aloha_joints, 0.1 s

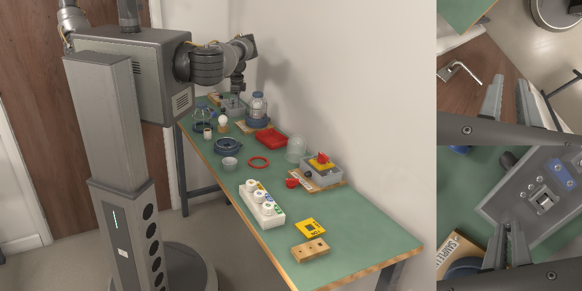R joints 86 -1 -109 42 -74 11 31, 644 -106 914, 0 0 -100, 97 25 0, 8. L joints 155 37 -128 114 -78 47 -119, 420 310 1300, 0 0 -100, -100 5 0, 17. Torso joints 804. Base. Camera -800 -748 1585, 77 40 -50, 45 -89 -2
[2.709, 0.640, -2.232, 1.984, -1.369, 0.826, -2.072, 0.16, 1.506, -0.019, -1.904, 0.736, -1.299, 0.197, 0.543, 0.07, 0.804, 0.000, 0.000, 0.000]

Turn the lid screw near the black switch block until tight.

[2.712, 0.635, -2.234, 1.974, -1.374, 0.832, -2.082, 0.16, 1.516, -0.022, -1.939, 0.746, -1.281, 0.229, 1.073, 0.00, 0.801, 0.000, 0.000, 0.000]
